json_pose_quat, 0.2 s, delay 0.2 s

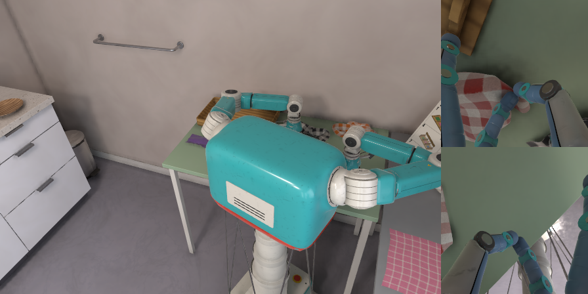R 327 -147 96, 0 0 -100, -99 -11 0, 0, tips 0 -4 122, 87 0 116, 0 6 124, -87 0 116. L 463 184 55, -1 0 -100, -3 100 0, 0, tips 0 8 121, 76 0 122, 0 -3 118, -75 0 122. Base. Camera -696 -468 1095, 55 55 -62, 65 -75 -9
{"right": {"position": [0.327, -0.147, 0.096], "rotation": [0.002, 0.746, -0.666, 0.001], "gripper": 0.000, "thumb": [0.000, -0.004, 0.122], "index": [0.087, 0.000, 0.116], "middle": [0.000, 0.006, 0.124], "ring": [-0.087, 0.000, 0.116]}, "left": {"position": [0.463, 0.184, 0.055], "rotation": [0.003, 0.015, -1.000, 0.002], "gripper": 0.000, "thumb": [0.000, 0.008, 0.121], "index": [0.076, 0.000, 0.122], "middle": [0.000, -0.003, 0.118], "ring": [-0.075, 0.000, 0.122]}, "base": [0.000, 0.000, 0.000]}

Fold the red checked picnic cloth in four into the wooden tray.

{"right": {"position": [0.328, -0.145, 0.095], "rotation": [0.002, 0.754, -0.657, 0.000], "gripper": 0.002, "thumb": [0.000, -0.010, 0.122], "index": [0.090, 0.000, 0.114], "middle": [0.000, 0.009, 0.123], "ring": [-0.090, 0.000, 0.114]}, "left": {"rotation": [0.003, 0.015, -1.000, 0.003], "thumb": [0.000, -0.019, 0.098], "middle": [0.000, 0.028, 0.086]}}
